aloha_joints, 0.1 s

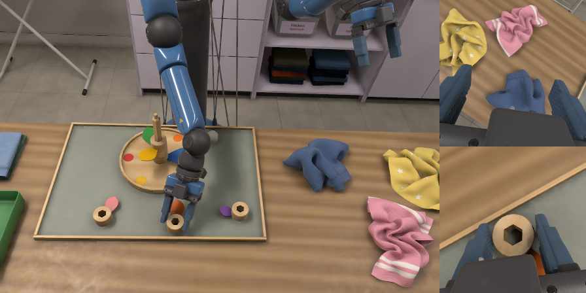R joints 4 25 43 -42 -41 66, 653 -358 39, 48 -48 -73, -70 -71 0, 53. L joints 1 19 122 0 -98 0, 613 220 395, 68 0 -73, 0 -100 0, 94. Torso joints 845. Base. Camera 1117 -499 927, -56 31 -76, 43 90 6
[0.011, 0.326, 2.127, 0.008, -1.707, -0.007, 1.00, 0.076, 0.437, 0.748, -0.740, -0.716, 1.159, 0.56, 0.845, 0.000, 0.000, 0.000]

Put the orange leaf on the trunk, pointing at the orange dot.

[0.011, 0.326, 2.126, 0.007, -1.707, -0.007, 1.00, 0.075, 0.437, 0.747, -0.741, -0.716, 1.161, 0.14, 0.845, 0.000, 0.000, 0.000]
